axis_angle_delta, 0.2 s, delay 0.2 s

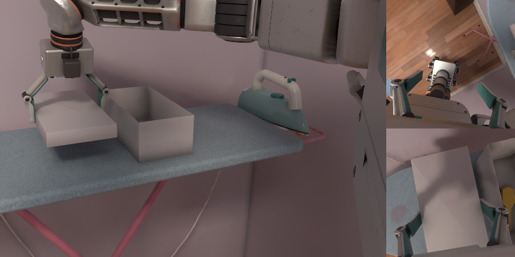R 700 -531 963, 19 -19 -96, -70 -71 0, 141. L 340 -48 1271, 0 0 -100, 0 -100 0, 144. Camera 174 248 1281, 26 -90 -35, -96 -29 4

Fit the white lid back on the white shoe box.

right position: -5.3 -5.4 4.3; rotation: -0.12 0.96 -0.24 0.3; gripper: 13.6
left position: 0.0 0.0 0.0
